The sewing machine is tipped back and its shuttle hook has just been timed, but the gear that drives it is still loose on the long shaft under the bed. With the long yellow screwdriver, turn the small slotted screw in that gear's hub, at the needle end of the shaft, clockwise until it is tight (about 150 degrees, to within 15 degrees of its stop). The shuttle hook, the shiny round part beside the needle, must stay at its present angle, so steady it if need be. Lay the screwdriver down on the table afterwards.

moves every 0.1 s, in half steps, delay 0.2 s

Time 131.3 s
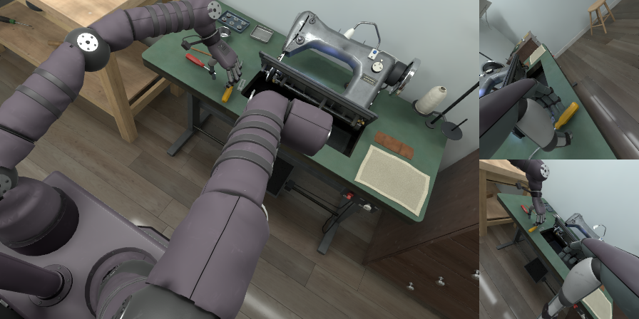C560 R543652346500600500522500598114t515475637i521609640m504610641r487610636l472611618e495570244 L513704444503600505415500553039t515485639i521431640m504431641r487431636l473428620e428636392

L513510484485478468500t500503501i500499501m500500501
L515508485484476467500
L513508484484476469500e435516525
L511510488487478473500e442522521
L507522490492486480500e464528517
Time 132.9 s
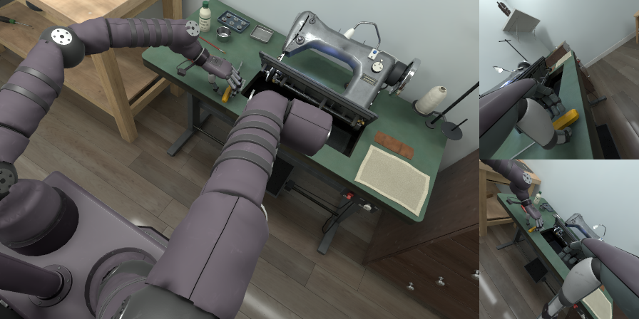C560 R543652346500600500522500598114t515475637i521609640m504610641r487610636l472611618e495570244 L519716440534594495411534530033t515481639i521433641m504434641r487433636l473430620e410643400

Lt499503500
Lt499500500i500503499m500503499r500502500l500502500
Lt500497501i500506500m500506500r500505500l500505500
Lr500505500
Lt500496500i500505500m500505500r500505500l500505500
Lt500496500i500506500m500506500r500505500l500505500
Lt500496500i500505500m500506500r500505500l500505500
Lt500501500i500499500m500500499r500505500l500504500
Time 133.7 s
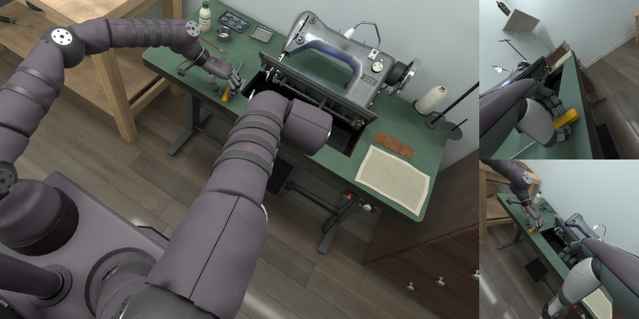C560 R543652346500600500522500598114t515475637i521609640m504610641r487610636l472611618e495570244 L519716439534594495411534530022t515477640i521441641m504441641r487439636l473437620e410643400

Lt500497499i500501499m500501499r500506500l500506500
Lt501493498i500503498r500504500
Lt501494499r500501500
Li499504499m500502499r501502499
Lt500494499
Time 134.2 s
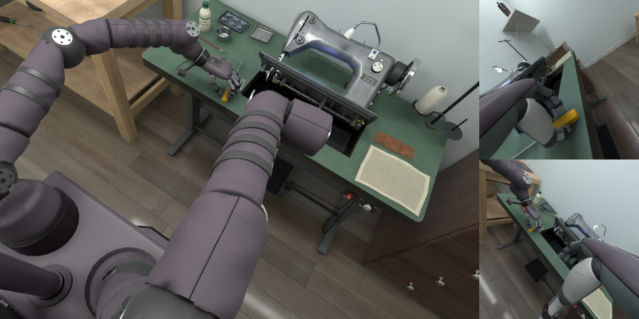C560 R543652346500600500522500597114t515475637i521609640m504610641r487610636l472611618e495570244 L519716439534594495411534531018t515475639i521442640m504442641r487446636l473445620e410643400

hold
Lr500501500
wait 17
Li500503499r500502499
hold
hold
hold
hold
hold
hold
hold
hold
hold
hold
hold
hold
hold
hold
L499498497503500508500
L502496496505500516500
L505496496509500527500
L507496495511500535500
L509496496514500539500
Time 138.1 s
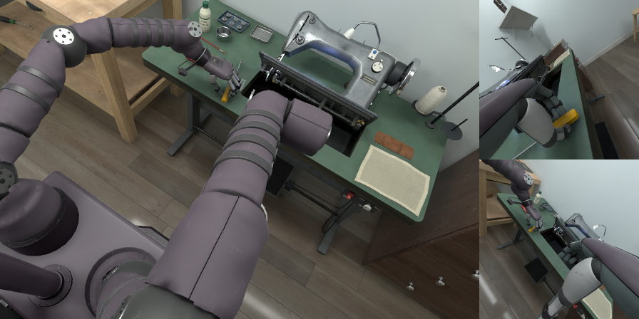C560 R543652346500600500522500597114t515475637i521609640m504610641r487610636l472611618e495570244 L519716439530595496410530531018t515475639i521442640m504443640r487446636l473445620e412641399

L509496496515500541500
L508496497515500541500t499494499m501501500
L508498497515500541500
L509500496515500540500
L509500496517500541500
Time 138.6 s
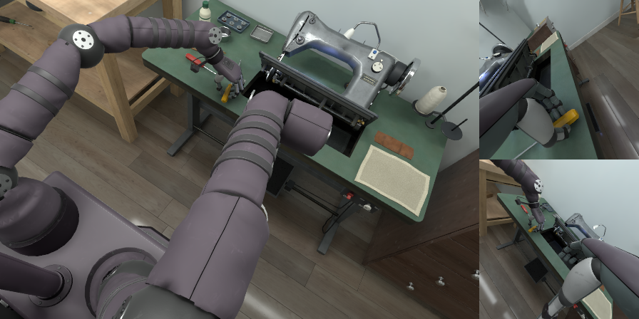C560 R543652346500600500522500598114t515475637i521609640m504610641r487610636l472611618e495570244 L520716439500600505405498533018t515475639i521442640m504443641r487446636l473445620e429634392

L509500496517500541500
L509502496515500540500
L509502496515500537500
L505502494513500532500
L501500494509500523500
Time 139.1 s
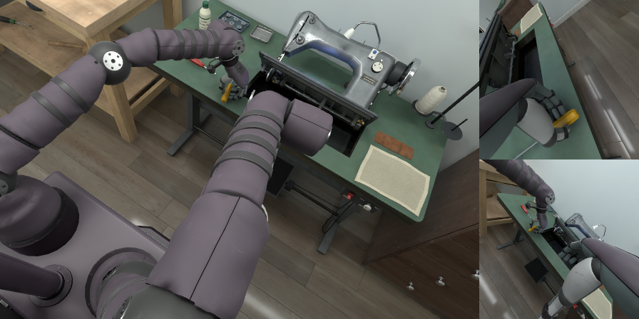C560 R544652346500600500522500598114t515475637i521609640m504610641r487610636l472611618e495570244 L520716439472595515410469531018t515475639i521442640m504442641r487446636l473445620e446639382

L497498496
hold
hold
hold
hold
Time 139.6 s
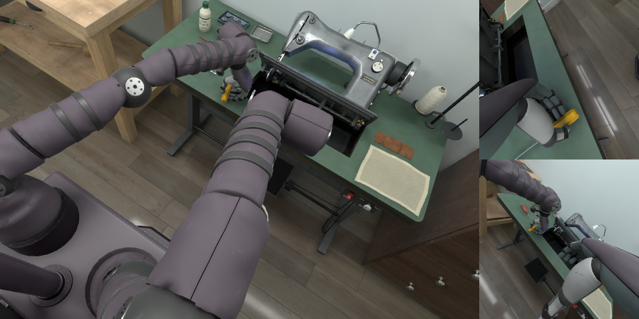C560 R544652346500600500522500598114t515475637i521609640m504610641r487610636l472611618e495570244 L520716439463591518414459530018t515475639i521442640m504442641r487446636l473445620e454646375

hold
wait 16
Lt501493499i500504499m499502500l500501500
hold
hold
hold
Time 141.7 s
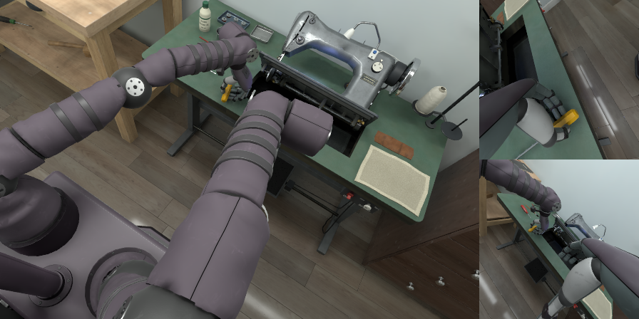C560 R544652346500600500522500598114t515475637i521609640m504610641r487610636l472611618e495570244 L520716439463591518414459530018t515475640i521442641m504443641r487446636l473446620e454647375

hold
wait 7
Lt499494498
hold
hold
hold
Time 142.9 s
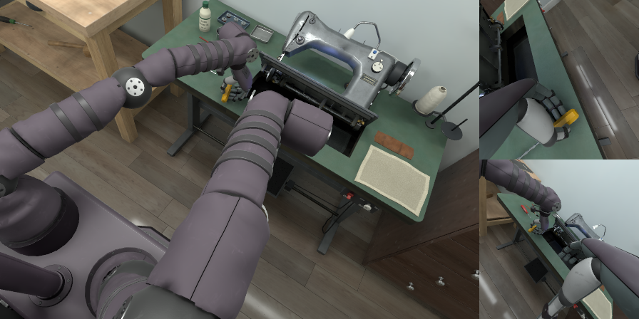C560 R544652346500600500522500598114t515475637i521609640m504610641r487610636l472611618e495570244 L520716439463591518414459530017t515475639i521442641m503443641r487447636l473446620e454647375

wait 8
Lm501503499
hold
Lt500495499i500503499m500502499
Lt500498500i500501500m499500500
Lt500501500i500499500m499498500r500499500l500499500
Lt500503500i500496500m500496500r500496500l500496500
Lt500505500i500495500m500494500r500494500l500494500
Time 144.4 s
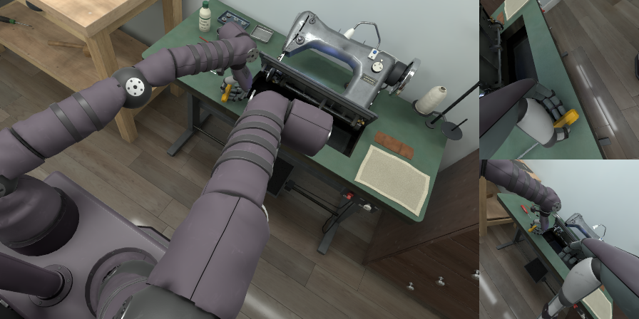C560 R544652346500600500522500598114t515475637i521609640m504610641r487610636l472611618e495570244 L520716439463591518414459530018t515476639i521442641m503443641r487447636l473446620e454647375

Lt500507500i500492500m500492500r500488500l500486500
Lt500504500
Li500495500m501496500
Lm501497499
Li500497500
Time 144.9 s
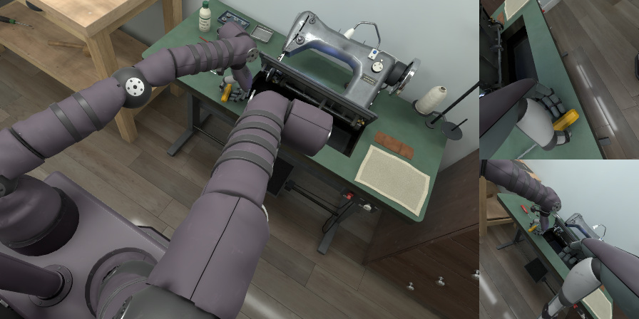C560 R544652346500600500522500598114t515475637i521609640m504610641r487610636l472611618e495570244 L520716439463591518414459530033t515482639i521435640m503435641r487434636l473432620e454646375

Li500497501m500498500
L499494497
L499488497i500496501m500499501
L500478496m500500501
L499466497501500498500i500498500m500501500
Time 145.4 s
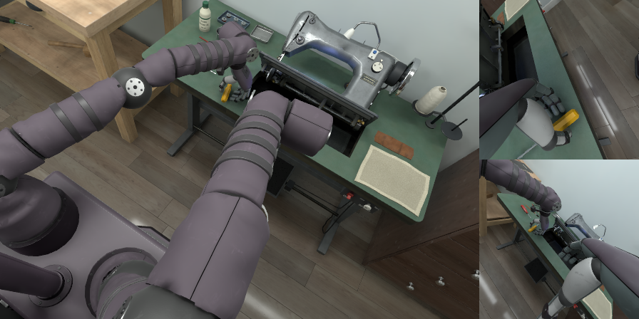C560 R544652346500600500522500598114t515475637i521609640m504610641r487610636l472611618e495570244 L521716439463591518414459530035t515482639i521434640m504432640r487433636l473431620e454647375

L496452498497500489500i500502500
L490444502493500478500m500501500
L482436504489500469500i500502500
L480430503486500461500i500501500
L486442502487500468500
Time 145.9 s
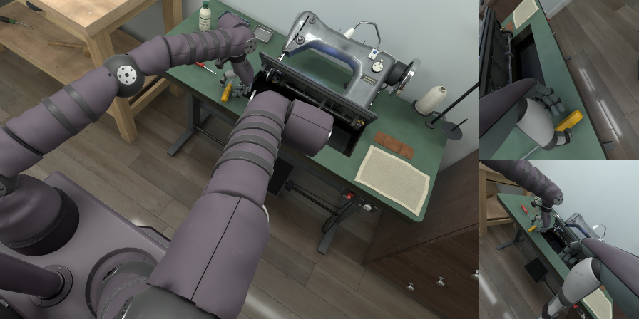C560 R544652346500600500522500598114t515475637i521609640m504610641r487610636l472611618e495570244 L521708439469594517411465531035t515482639i521433641m504433641r487433636l473431620e450639378

L491464500492498480500
hold
hold
hold
hold
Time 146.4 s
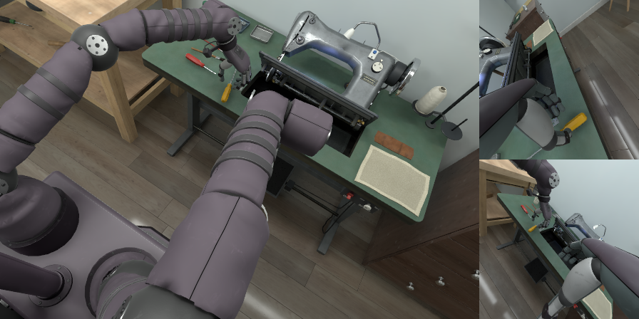C560 R544652346500600500522500598114t515475637i521609640m504610641r487610636l472611618e495570244 L520700439485598511407482532034t515482639i521434641m504434641r487433636l473431620e436627385

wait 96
R493506519501490498500t500507502i500497500m500498500r500498500l500498501 L474488498501496498500t500503500i500498500m500498500r500497500l500497500
R487514538502480496500t500517502i500487500m500488500r500488500l501490503 L447476497499490497500t500514500i500486500m500486500r500486500l500486500
R479524566503468495500t500516502i500487500 L411460499500482496500t500525500i500474500m500480500r500476501l500478501
R474530584504460493500t500510501i500488500m500488500r500489500l500487500 L386452497498476495500t500533500i500467500m500474501r500468500l500468500
R471536595504454493500i500487500m500488500r500489500l500489499 L373446497499472493500t500528498i500473500m500470500r500475499l500476498e383388486
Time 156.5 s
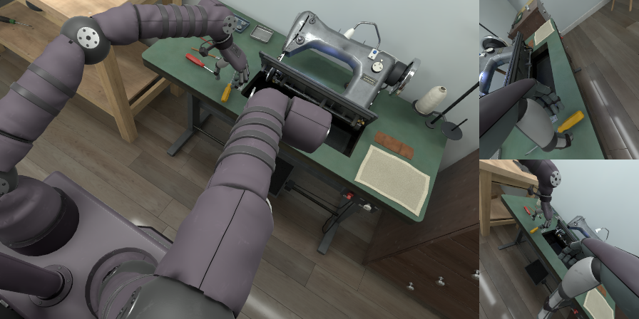C560 R542654351502600501514499599095t515489639i521598640m504599641r487600636l473602621e498570248 L514697439486598510405483527063t515497640i521419641m504420641r487419636l473416621e429619386

R471538600505452491500i500487500m500488500r500489500l500490499 L369446497497470492500i500484499r500483499
R471538600505452491500i500488500m500488500r500488500l500488500 L367446496497470494500r500492500l500496498
R471538600505452491500t500504498i500488500m500488500r500488500l500487500 L367446496497470494500l500499500
R471538600505452491500t500509499i500488500m500488500r500488500l500487500 L369444497498472495500
R473538599505452491500t500510500i500495500m500489500r500488500l500495500 L369444497498472495500l500498499
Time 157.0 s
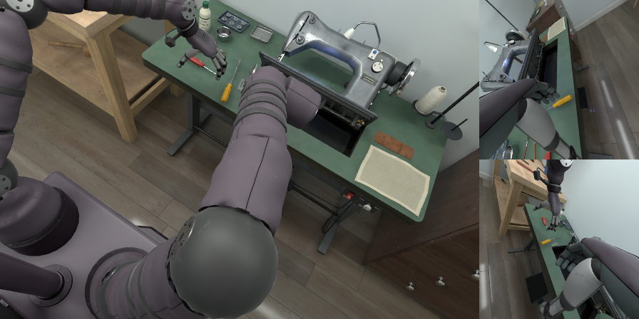C560 R537661370506600504484497599073t515493640i521580640m504583641r487583636l473584621e506572262 L490688438489599507401488510115t515524637i521391641m504391641r487390636l472391619e409601383

R473538599506452492500t500511500i500495500m500495500r500494500l500495500 L369444497498472495500
R474540597506452492500t500511500m500496500r500496500 L369444497498470495500
R472544598505452494500t500510500 L369444495498470495500
R473550599505452494500t500505499i500496499m500496499 L369444495497470494500
R474560597507452495500t500501500i501500500m500499500 L371444496497472494500
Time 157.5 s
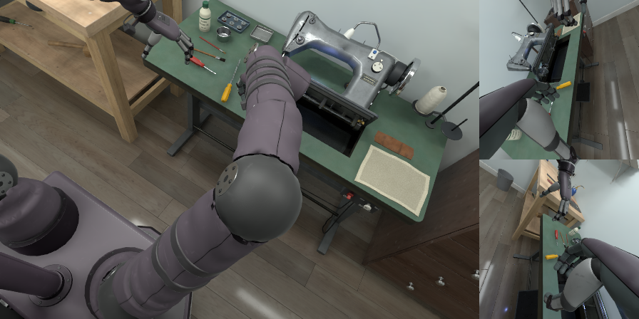C560 R532669391510599510451496587044t515511640i521569640m504570641r487570636l473573620e517580281 L464677437492600505401493489115t515525637i521391640m504390641r487390636l472391619e389586371

R474566597509452496500t500504500i500498500m500499500 L371444496497472494500
R474570597511452497500t500501500i500502500m500502500 L371444496498472495500
R474572597511452497500i500501500m500501500 L369444495498472495500
R477574596511452497500 L369444495497472496500
R476574598511452497500 L374446495497472496500
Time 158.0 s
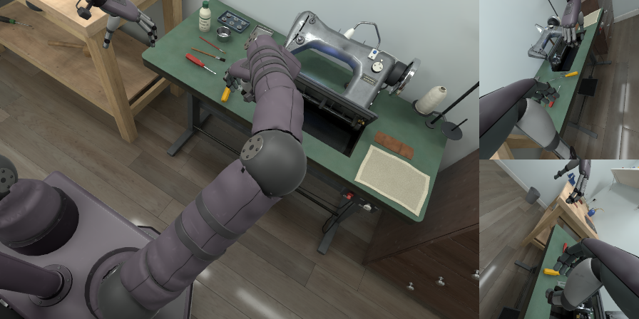C560 R526682412508598518424495565038t515516640i521568640m504569640r487569636l473573620e526596301 L438666437497600502405497469115t515525637i521391640m504390641r487390636l472391619e375578356

R476574598511452497500 L394454496497476496500
R475572595509454496500 L417464495497482496500
R479562579508462497500 L450478497499488497500
R485546560506472497500
R493526535505484498500 L493494496500498500500
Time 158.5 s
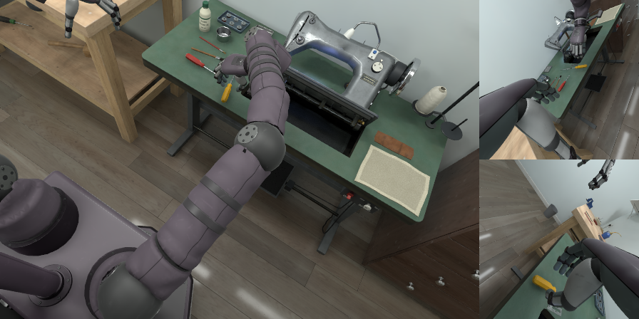C560 R521697432503597526407494535039t515515639i521569640m504569640r487569636l473573620e527621323 L415656436500600501411500454115t515525637i521391640m504390641r487390636l472391619e369573343

R497510514503492499500
R501502503
hold
hold
hold
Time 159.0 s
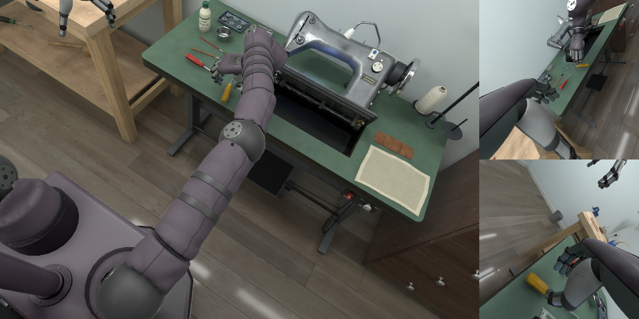C560 R519702439501596528403494525039t515515639i521569640m504569640r487569636l473573620e521634333 L413656436500600500412500452115t515525637i521391640m504390641r487390636l472391619e368573341

hold
hold
L504498497
R500498496
hold
hold
R502496496
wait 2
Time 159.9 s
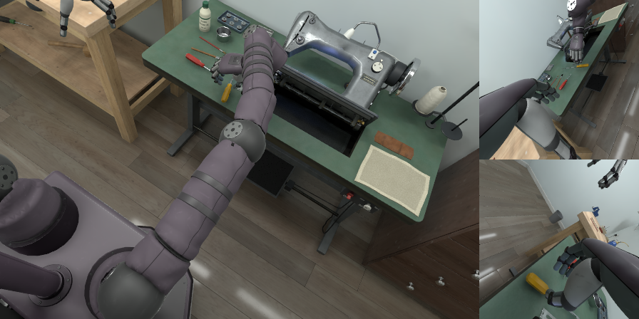C560 R519702439501596528404494525039t515515639i521569640m504569640r487569636l473573620e521634333 L414656436500600500412500452115t515525637i521391640m504390641r487390636l472391619e369573341

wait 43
R497524496
R495548497
R492570498500502500500
R492572498
R493562496
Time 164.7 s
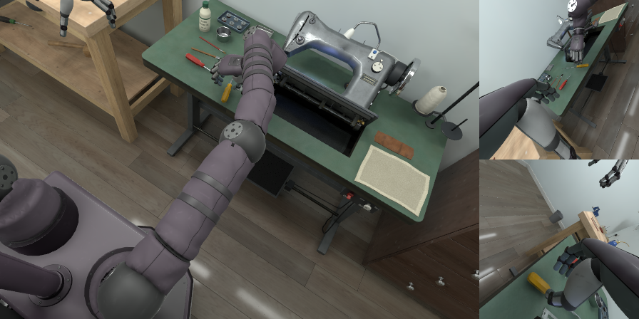C560 R519705438501596528403494525039t515515639i521569640m504569640r487569636l473573620e521635333 L414656436500600500412500452115t515525637i521391640m504390641r487390636l472391619e369573341

R497546496
R499532497
R501520498
R499512497
hold
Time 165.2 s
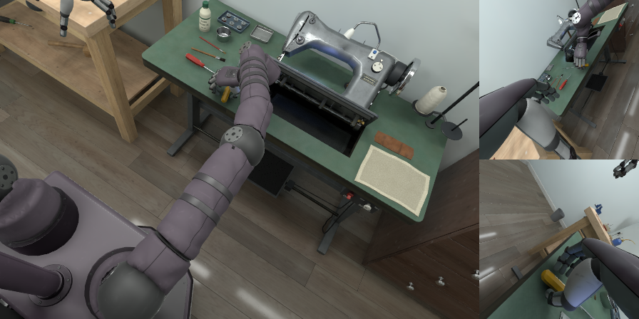C560 R518718439501596528404494526039t515515639i521569640m504569640r487569636l473573620e522641334 L414656436500600500412500452115t515525637i521391640m504390641r487390636l472391619e369573341

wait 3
Rt500499501
hold
R499504497
R499502497
R499500497t500504500i500496500m500495500r500494500l500495500
hold
Rt500505500i500496500m500495500r500494499l500495500
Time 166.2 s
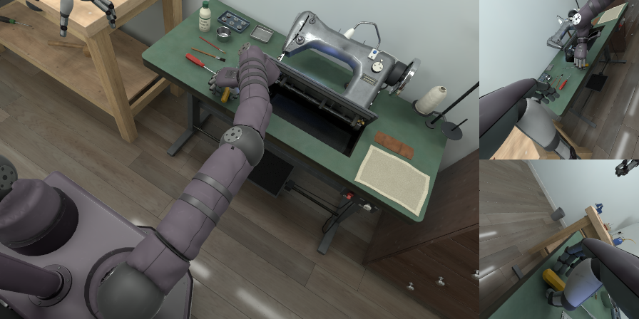C560 R518718438502596528404494527038t515515640i521569640m504569640r487569636l473572620e521640334 L414656436500600500412500452115t515525637i521391640m504390641r487390636l472391619e369573342

R496498498t500504500i500496500m500495500r500494500l500495500
Rt501504500i500496500m500495500r500495500l500495500
Rt501504500i500496500m500495500r500495500l500495500
Rt501505500i500496500m500495500r500494500l500496500
Rt501505500i500496500m500495500r500495500l500495500
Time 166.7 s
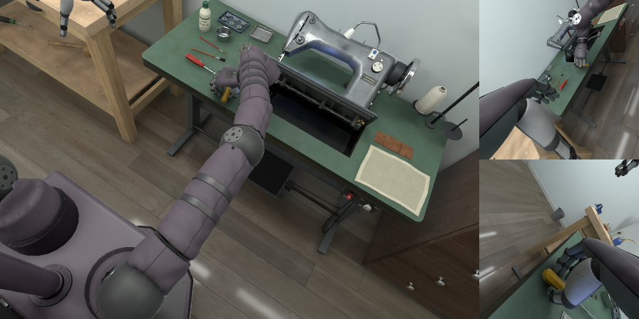C560 R518718439502596528404494526026t514520640i521562640m504560640r487559636l473564620e521640334 L414656436500600500412500452115t515525637i521391640m504390641r487390636l472391619e369573341

Rt501500500i500496500m500499500r500494500l500496500
Ri500496501m500501500r500494500l500496500
Rt501508498i500498499m500497498r500499500l500496500
Rt501521495i499493497m500494498
Rt502532490i499487493m501491496
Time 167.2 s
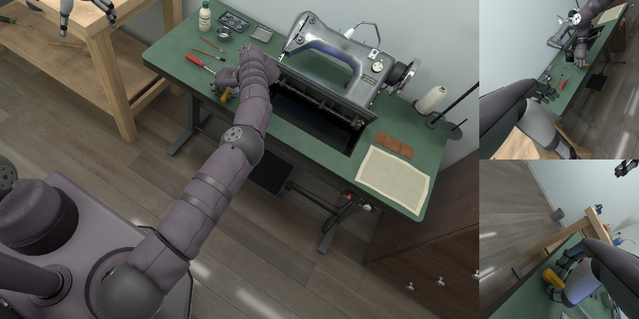C560 R518718439501596528404494526020t515521640i521557641m504557641r487551636l473557620e521640334 L414656436500600500412500452115t515525637i521391640m504390641r487390636l472391619e369573341

Rt502532489i499484493m501490496r501498499
Ri499482492m501489495r501494497l500499500
hold
hold
Rt501531489
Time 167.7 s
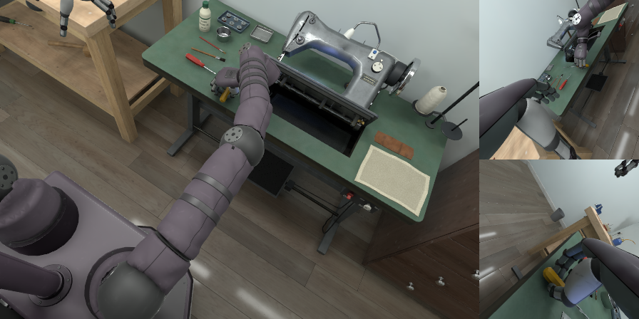C560 R518718439501596528404494526016t516526639i522557640m505556640r487552636l473553620e521641334 L414656436500600500412500452115t515525637i521391640m504390641r487390636l472391619e369573341

hold
R501496498
R501490498
R499474497
R499450497
R499440497
R502452496
hold
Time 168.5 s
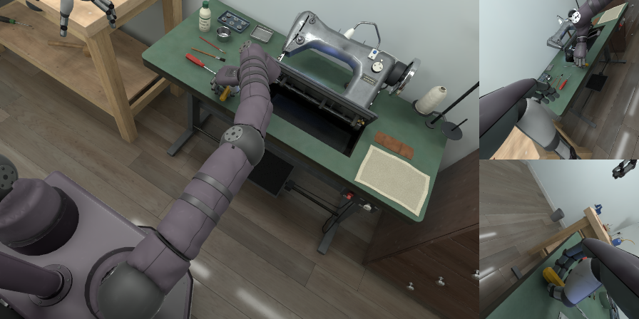C560 R518715439501596528404494526016t516526639i522557640m505556640r487552636l473553620e521639334 L414656436500600500412500452115t515525637i521391640m504390641r487390636l472391619e369573341

hold
R499496497
hold
hold
hold
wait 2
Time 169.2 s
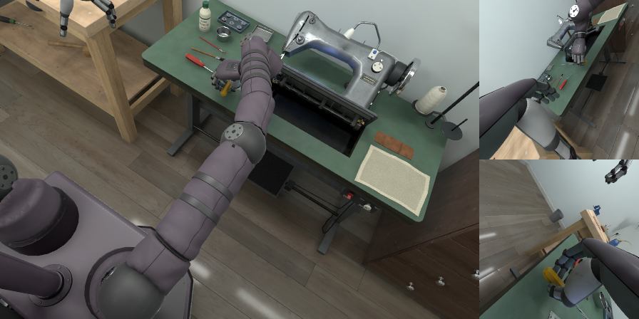C560 R518709439501596528404494526016t516525639i522557640m505556640r487552636l473553620e521636333 L414656436500600500412500452115t515525637i521391640m504390641r487390636l472391619e369573341

Rt500531489
hold
hold
hold
hold
hold
hold
hold
hold
hold
hold
Rt499531489m500489495r501494497
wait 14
Rt498530490i497482492r502493497
hold
hold
hold
Rr500495497
hold
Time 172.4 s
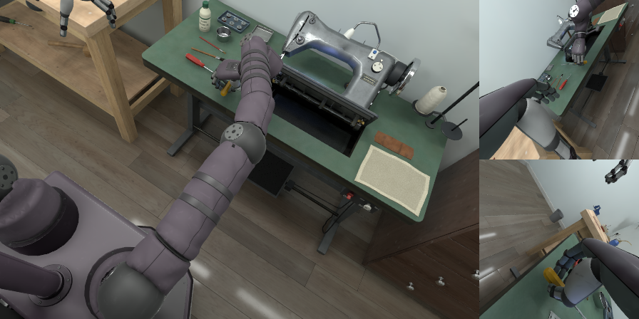C560 R518709439501596528404494526016t516525639i520557640m504555640r488551636l473553620e521636333 L414656436500600500412500452115t515525637i521391640m504390641r487390636l472391619e369573341

hold
hold
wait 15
Rt498531489r501496498
hold
hold
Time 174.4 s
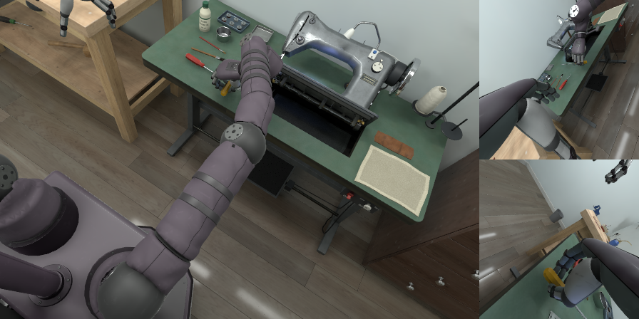C560 R518709439501596528404494526016t515525639i520557640m504555640r487551636l473553620e521636333 L414656436500600500412500452115t515525637i521391640m504390641r487390636l472391619e369573341

R487480482497498496500
R471460465494496490500
R450436440487494482500
R436426424482494477500
R428432413476496472500
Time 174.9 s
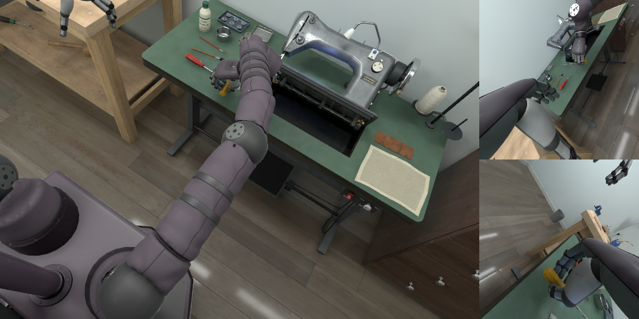C560 R515706436504596526403497525016t515525639i520557640m504556640r488552636l473553620e522627330 L414656436500600500412500452115t515525637i521391640m504390641r487390636l472391619e369573341

R430446409472500467500
R447460416469502464500
R469468425468502461500
R497472436468502461500
R520474445469500459500
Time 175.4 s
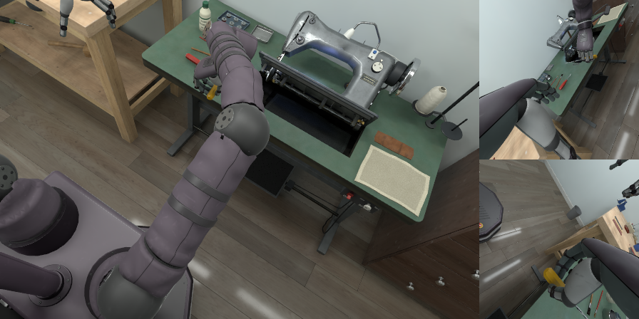C560 R504695420522597512404519522016t515525639i520557640m504556640r488552636l473553620e516608323 L414656436500600500412500452115t515525637i521391640m504390641r487390636l472391619e369573341

R540476453469500459500
R554478461468498461500
R561480464468498461500
R565480466468496461500
R565480466468494461500
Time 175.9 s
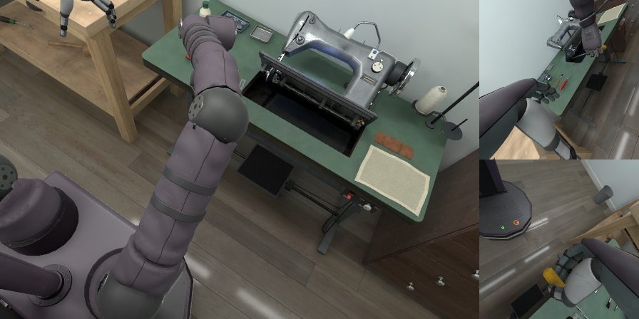C560 R509690407548587492414549515016t515525639i520557640m504556640r488552636l473553620e506601324 L414656436500600500412500452115t515525637i521391640m504390641r487390636l472391619e369573342

R565480466468494461500
R564484468468492461500
R561486469468492461500
R556498475470490462500
R549510487473488461500
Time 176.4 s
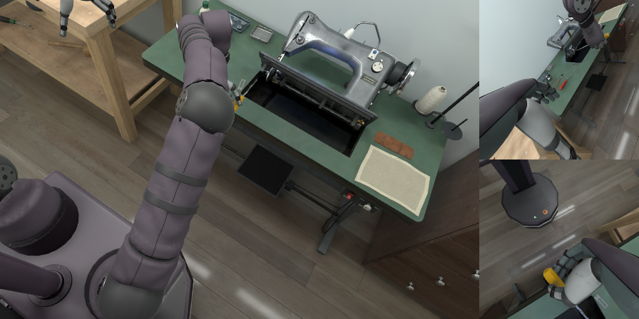C560 R525685400572565476433574497016t514525639i520557640m504556640r488552636l473553620e499605330 L414656436500600500412500452115t515525637i521391640m504390641r487390636l472391619e369573341

R541534508476486460500
R534550526477484461500
R527550534483488471500
R524538533491492482500
R516518522
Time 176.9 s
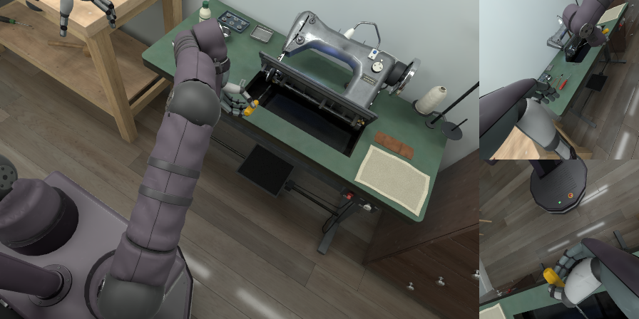C560 R535689400589538473456587477016t514525639i520557640m504556640r488552636l473553620e493617339 L414656436500600500412500452115t515525637i521391640m504390641r487390636l472391619e369573341

hold
hold
Ri500483492m500488494r501496499
hold
R501498498500500500500
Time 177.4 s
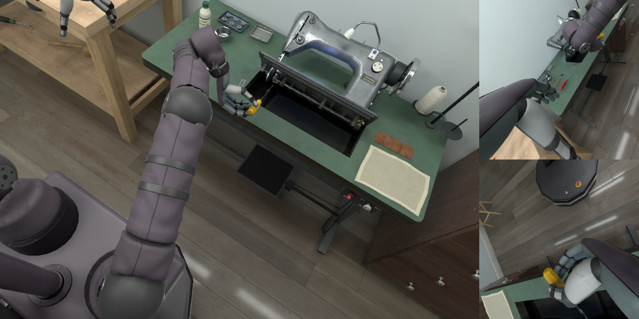C560 R538692404591532474462588474016t514525639i520557640m504556640r488552636l473553620e491622342 L414656436500600500412500452115t515525637i521391640m504390641r487390636l472391619e369573341

hold
hold
hold
hold
hold
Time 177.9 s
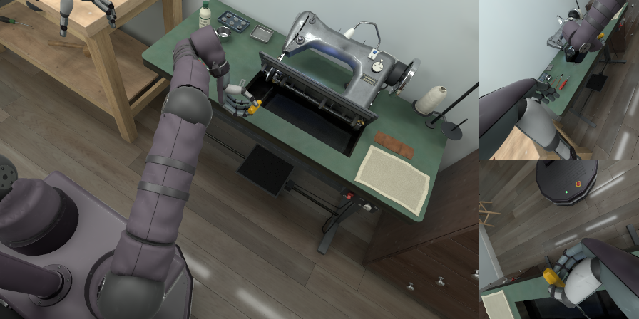C560 R538692404591532474462588473016t514525639i521556640m503556640r488552637l473553620e491622342 L414656436500600500412500452115t515525637i521391640m504390641r487390636l472391619e369573341

hold
hold
hold
hold
hold
hold
hold
Rt501531489i498484493r500495497
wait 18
Rt501531490r501496499
hold
hold
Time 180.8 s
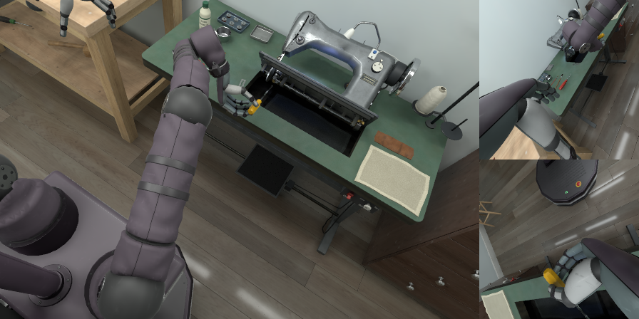C560 R538692404591532474462588473016t514525639i520556640m503555640r487552636l473553620e491622342 L414656436500600500412500452115t515525637i521391640m504390641r487390636l472391619e369573341

hold
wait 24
R498494508504502497500
R497492519505506496500
R500492522
R502498517
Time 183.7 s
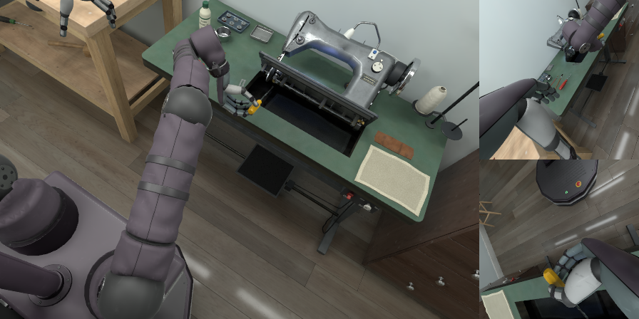C560 R538692405591532474462589474016t514525640i520556640m503555640r488552636l473553620e491623343 L414656436500600500412500452115t515525637i521391640m504390641r487390636l472391619e369573341

R504500509
hold
hold
R501498498
hold
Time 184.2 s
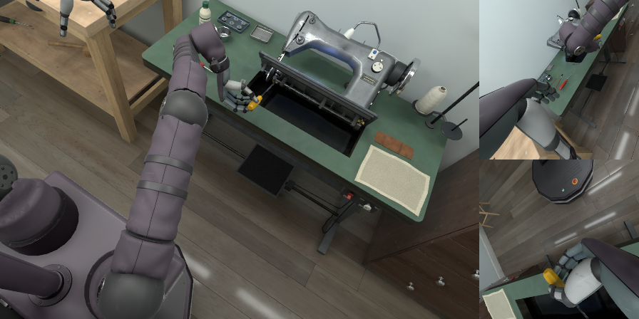C560 R538691408591531472463590476016t514525640i520556640m503555640r488552636l473553620e489628344 L414656436500600500412500452115t515525637i521391640m504390641r487390636l472391619e369573341

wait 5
Rt502531489i500485494r500496498
hold
hold
hold
hold
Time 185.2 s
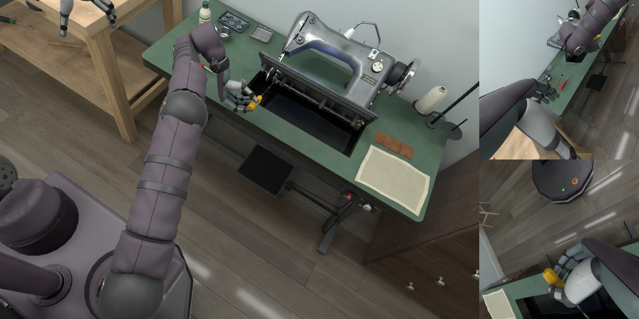C560 R538691408591531473463590476016t515525640i522556640m503555640r487552636l473553620e489628344 L414656436500600500412500452115t515525637i521391640m504390641r487390636l472391619e369573341

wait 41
Rm502487493
hold
hold
hold
hold
hold
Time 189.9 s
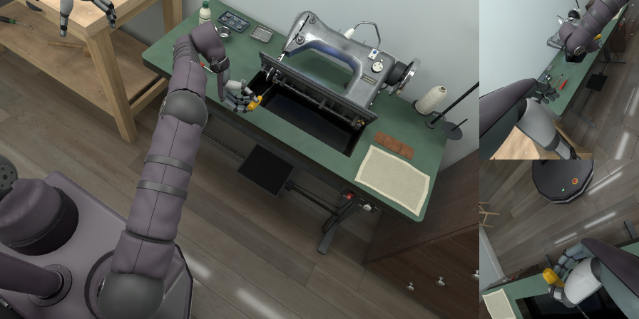C560 R538691408591531473463590476016t515525640i522556640m505555640r487552636l473553620e489628344 L414656436500600500412500452115t515525637i521391640m504390641r487390636l472391619e369573341

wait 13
R504502500
R510506503
R512508504
R510504503
hold
R501500498
hold
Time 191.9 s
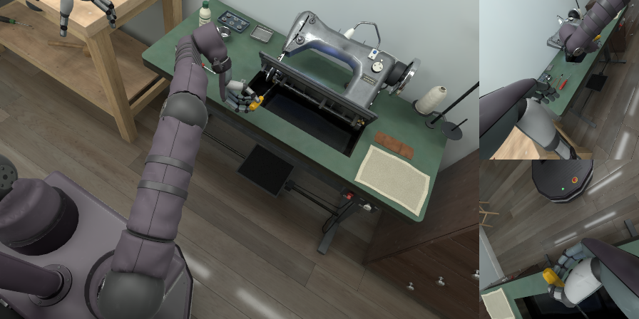C560 R540693409591531473463590476016t515525640i522556640m505555640r487552636l473553620e489631345 L414656436500600500412500452115t515525637i521391640m504390641r487390636l472391619e369573341

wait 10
Ri498484493r501495498
hold
hold
hold
hold
hold
hold
hold
hold
R498496499
R497494501
hold
hold
hold
